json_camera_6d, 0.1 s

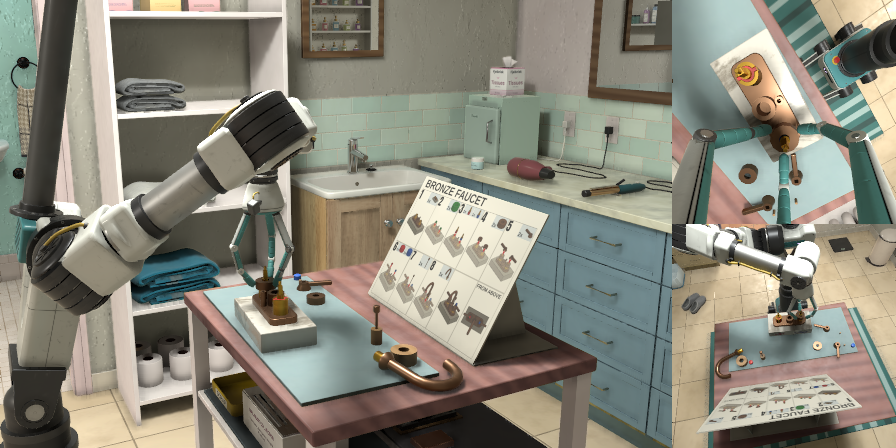R -142 113 1524, 1 97 25, -79 -15 60, 44, tips 0 -27 198, 24 15 199, -27 15 199. Base. Camera 581, -1 -97 -25
{"arm": {"position": [-0.142, 0.113, 1.524], "rotation": [-0.615, 0.201, -0.763, -0.789, -0.148, 0.596], "gripper": 0.044, "thumb": [0.000, -0.027, 0.198], "index": [0.024, 0.015, 0.199], "middle": [-0.027, 0.015, 0.199]}, "base": [0.000, 0.000, 0.000]}

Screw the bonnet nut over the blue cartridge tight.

{"arm": {"position": [-0.142, 0.113, 1.524], "rotation": [-0.060, 0.250, -0.966, -0.998, -0.010, 0.059], "gripper": 0.046, "thumb": [0.000, -0.028, 0.198], "index": [0.025, 0.016, 0.199], "middle": [-0.027, 0.015, 0.199]}, "base": [0.000, 0.000, 0.000]}
